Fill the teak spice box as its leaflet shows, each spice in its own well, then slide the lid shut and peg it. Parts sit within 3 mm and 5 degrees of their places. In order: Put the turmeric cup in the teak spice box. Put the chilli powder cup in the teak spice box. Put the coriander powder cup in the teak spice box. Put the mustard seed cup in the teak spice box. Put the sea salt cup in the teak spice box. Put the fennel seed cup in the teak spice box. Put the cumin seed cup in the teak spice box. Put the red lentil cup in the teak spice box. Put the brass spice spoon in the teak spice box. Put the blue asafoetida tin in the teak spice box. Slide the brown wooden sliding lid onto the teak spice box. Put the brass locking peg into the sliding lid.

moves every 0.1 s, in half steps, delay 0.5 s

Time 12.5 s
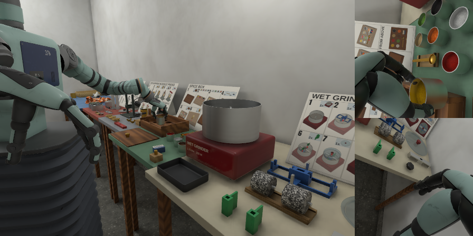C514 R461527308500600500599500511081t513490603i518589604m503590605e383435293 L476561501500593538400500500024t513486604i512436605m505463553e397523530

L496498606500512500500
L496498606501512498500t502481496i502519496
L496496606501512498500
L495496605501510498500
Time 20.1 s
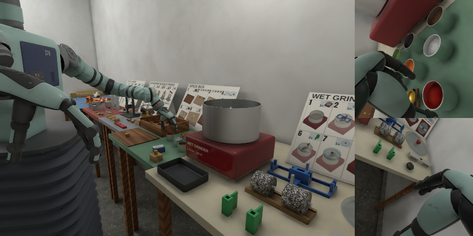C514 R461527308500600500599500511081t513490603i518589604m503590605e383435293 L488575490508598519409500540039t513496604i513425605m505464562e401522529

Lt501492500i501509500m500500499
Lt500503500i500497500m500500501
L499496502t500499500i500502500
Lt500498500i500504500
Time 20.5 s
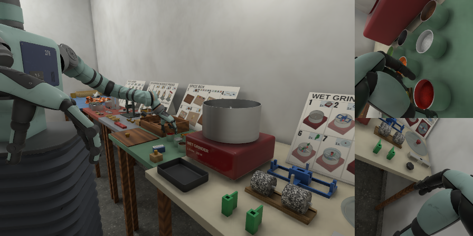C514 R461527308500600500599500511081t513490603i518589604m503590605e383435293 L489580490508598519409500540036t513494604i513427605m505464562e401525527

Lt501488498i501514498m500500498
Lt500498500i499500500m500500501
Lt500494499i500505499m500500501
Lt500487498i501513498m500500498
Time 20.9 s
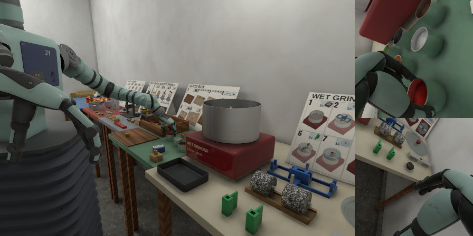C514 R461527308500600500599500511081t513490603i518589604m503590605e383435293 L489583490508598519409500540027t513488605i513434605m505463561e400526526

Lt501479496i502521495
hold
L497492500t502479496i503521495m500500497
L497474500
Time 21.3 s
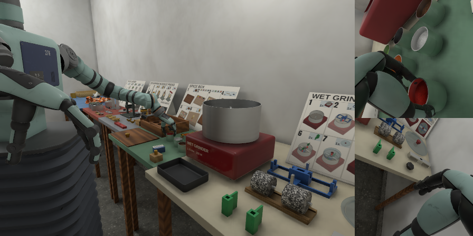C514 R461527308500600500599500511081t513490603i518589604m503590605e383435293 L489583490508598519409500540025t513488604i513436605m505464561e400526526

L498450499m500500497
L499428502
L498414509t501478495m500500497
L497426528
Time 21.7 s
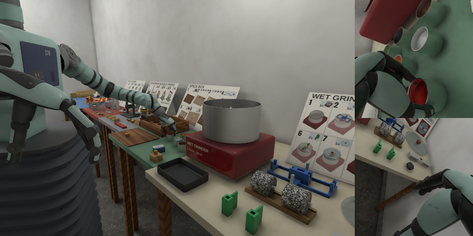C514 R461527308500600500599500511081t513490603i518589604m503590605e383435293 L489583490508598519409500540024t513486604i512436605m505463559e400526526

L494446552
L492470578499498502500m500499498
L491488597
L492494606500498500500
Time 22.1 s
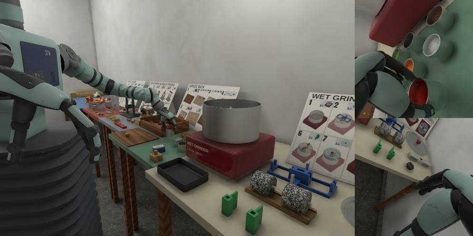C514 R461527308500600500599500511081t513490603i518589604m503590605e383435293 L489573491509598519409500540024t513487604i514437605m505463556e401521529

L490498605500496500500t502480496i501520495
L491496603
L491496603500498500500
L491496603501496498500t503481496i502519496
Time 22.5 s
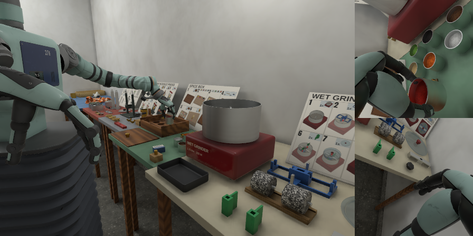C514 R461527308500600500599500511081t513490603i518589604m503590605e383435293 L488561501508598519408500540024t512486604i514437605m505463554e398511535

L491498603i502518496
L489502599502498501500t502482496i502517496
L491506590502498501500
L493526567t500483497
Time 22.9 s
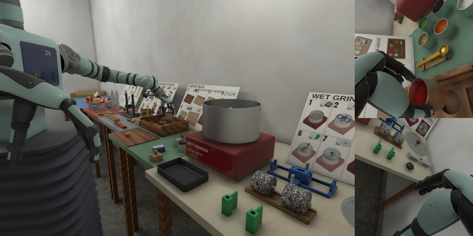C514 R461527308500600500599500511081t513490603i518589604m503590605e383435293 L486561528507598519408500538024t512486604i513437605m505462553e390503539

L496546539
L498550516
L498540503
L497520498t501481496
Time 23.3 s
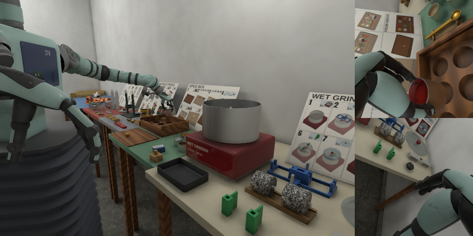C514 R461527308500600500599500511081t513490603i518589604m503590605e383435293 L484561548507598519407500537024t514486604i512436605m505462553e390503539

Li503518496
Lt501480496
Li502519496
Lt501479496i501520495
